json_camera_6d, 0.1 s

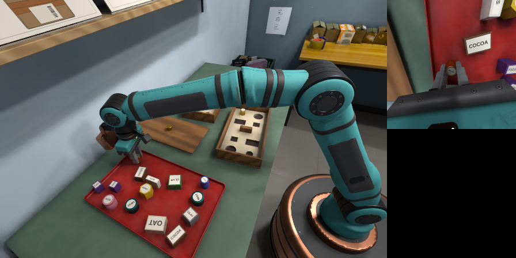R -215 109 735, 7 74 66, -23 66 -71, 22. Base. Camera 584, -7 -75 -66
{"arm": {"position": [-0.215, 0.109, 0.735], "rotation": [0.971, 0.099, -0.219, -0.228, 0.662, -0.714], "gripper": 0.022}, "base": [0.000, 0.000, 0.000]}

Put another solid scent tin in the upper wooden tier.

{"arm": {"position": [-0.216, 0.106, 0.731], "rotation": [0.971, 0.099, -0.218, -0.228, 0.661, -0.715], "gripper": 0.000}, "base": [0.000, 0.000, 0.000]}
